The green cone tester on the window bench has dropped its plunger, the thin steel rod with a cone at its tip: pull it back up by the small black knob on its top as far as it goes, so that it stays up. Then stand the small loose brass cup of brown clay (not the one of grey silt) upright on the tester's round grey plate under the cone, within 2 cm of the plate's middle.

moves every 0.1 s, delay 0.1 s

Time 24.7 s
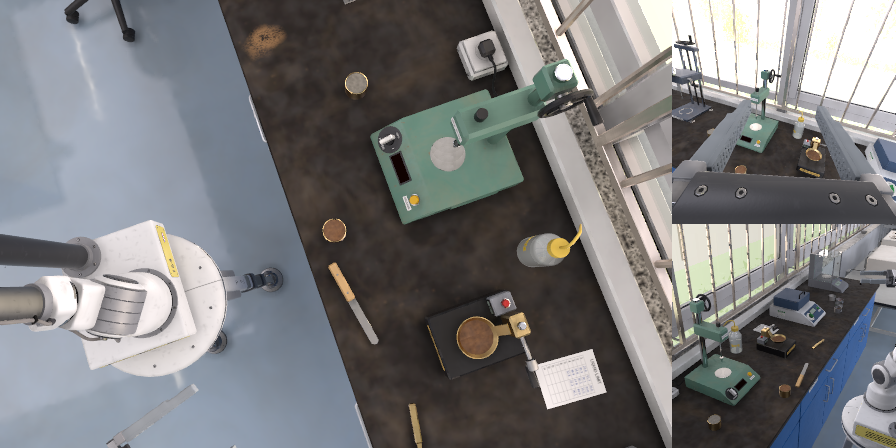C583 R462663211580507559559496420080e362653244

hold
R504502505500500501500
R511505513499501502500
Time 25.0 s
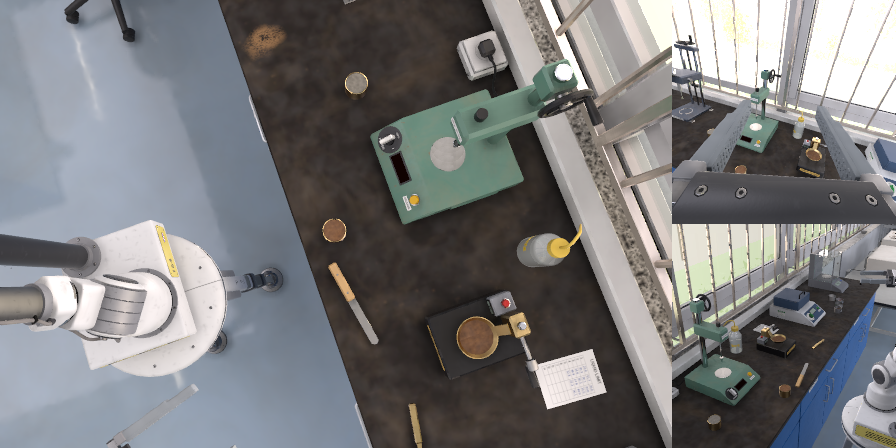C583 R462663211580507559559496420080e362653244

R512506515
Re490504496
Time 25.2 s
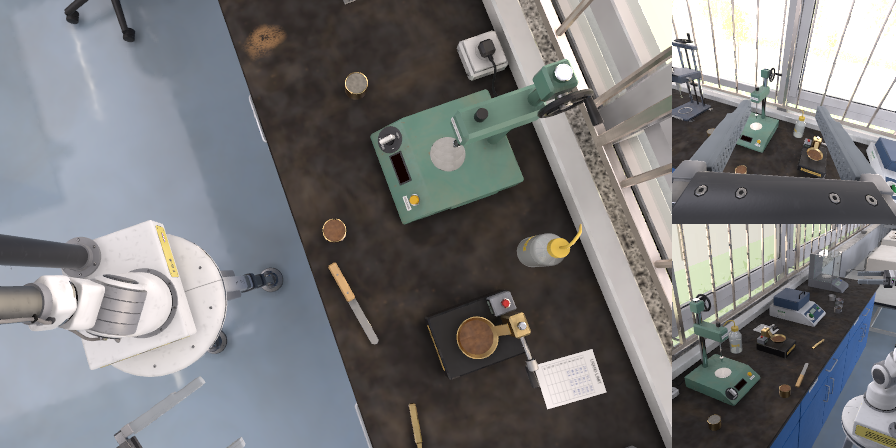C583 R465665215581509558559496419080e361654245

Re487505490
R500500501e486506488
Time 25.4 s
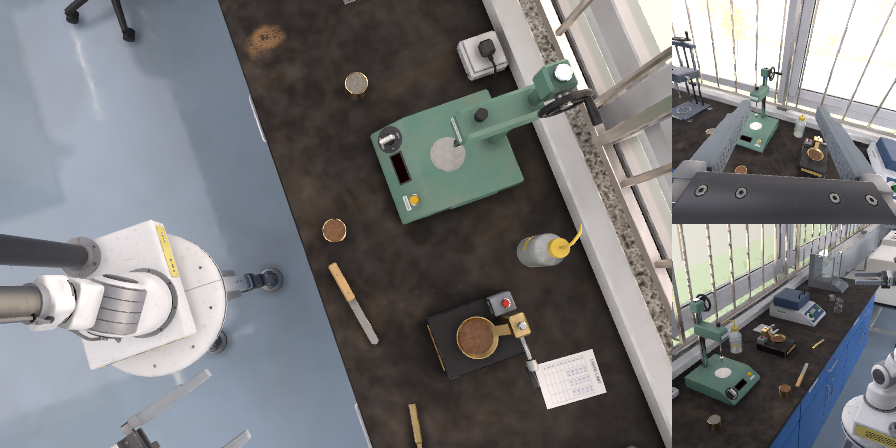C583 R465665215581509558559496419080e358655243

R511505513499500502500e490505495
R523510528497501505496
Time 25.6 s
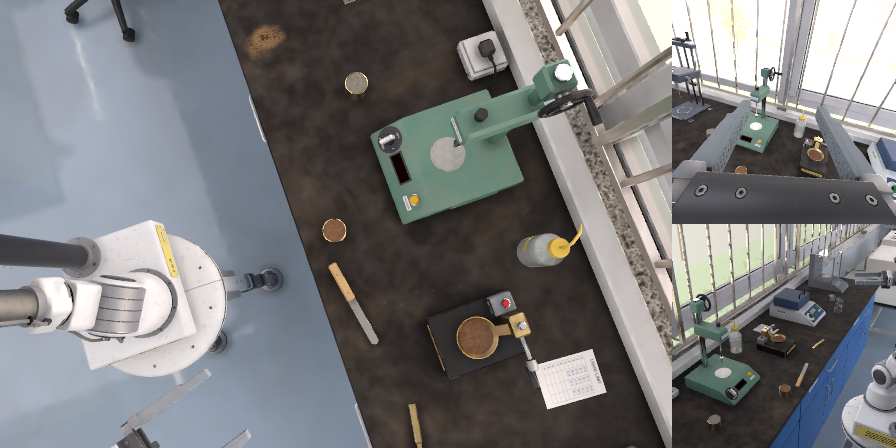C583 R466666217581510558559496419080e356656241

R532514540496502506500
R534516544496502506500
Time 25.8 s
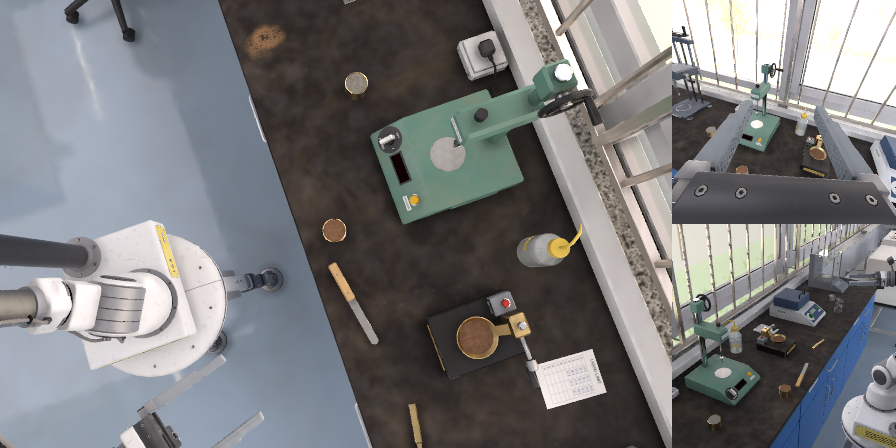C583 R473668225581515557558496419076e356656243

R534517543497502506500
R535517543497502506496
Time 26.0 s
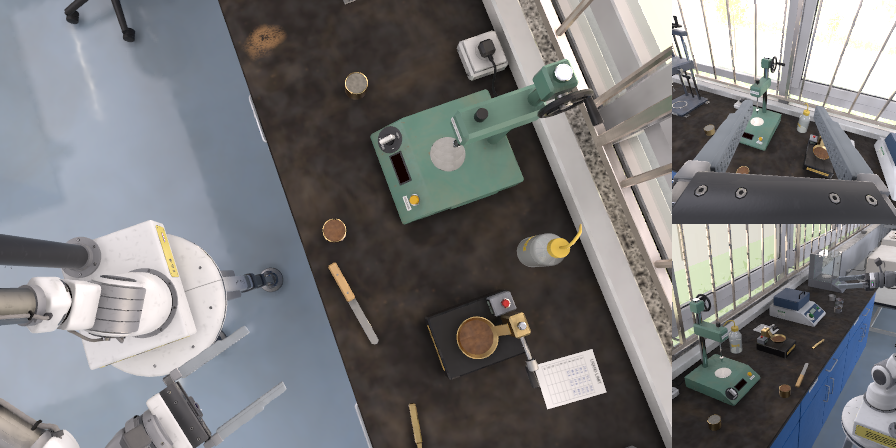C583 R480672233581519556557497418076e357656244

R535516544497502506500
R534516543497502506500
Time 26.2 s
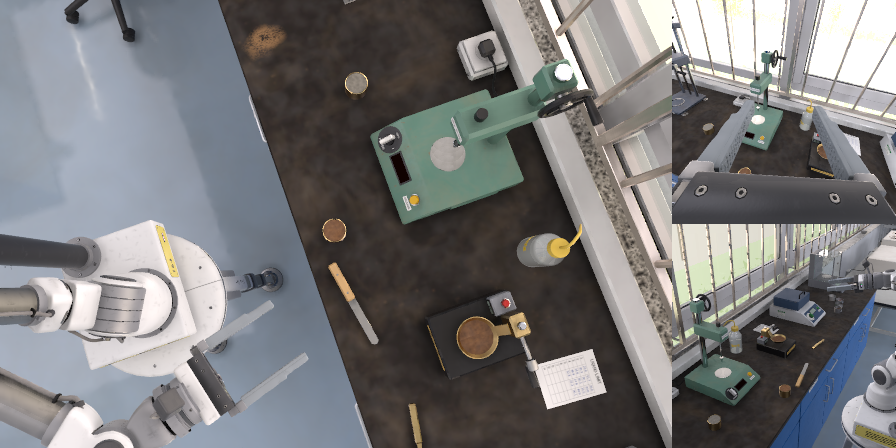C583 R487675242580524554556498417072e359655244

R534516543497502506500e515493493
R534516543497502506497e518493487
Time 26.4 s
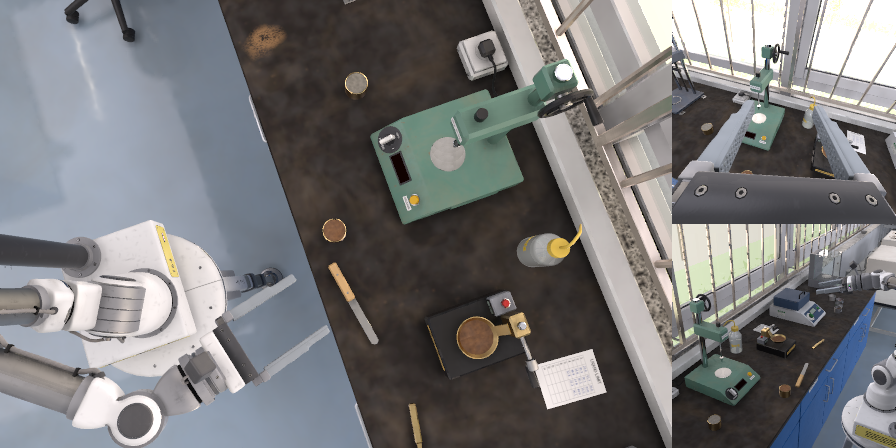C583 R494678250580529553555498417072e362653243

R534515543497502506500e523492483
R535516543497502506500e529491486
